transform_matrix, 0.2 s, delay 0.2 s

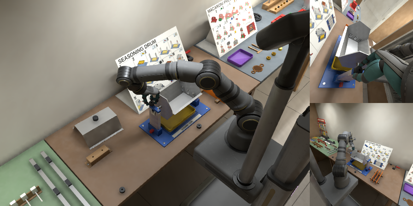R 419 199 187, 0 1 -100, -48 -88 -1, 13, tips 13 21 104, 13 57 106, 5 38 53. Base. Camera -241 804 1116, 50 -48 -72, -69 -72 -1
matrix: 0.877 -0.480 0.001 0.419 -0.480 -0.877 0.007 0.199 -0.002 -0.007 -1.000 0.187; gripper: 0.013; thumb: 0.013 0.021 0.104; index: 0.013 0.057 0.106; middle: 0.005 0.038 0.053
base: 0.000 0.000 0.000

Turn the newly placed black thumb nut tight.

matrix: 0.830 0.558 0.001 0.419 0.558 -0.830 0.004 0.198 0.003 -0.002 -1.000 0.189; gripper: 0.018; thumb: 0.012 0.018 0.104; index: 0.013 0.060 0.106; middle: 0.005 0.037 0.055
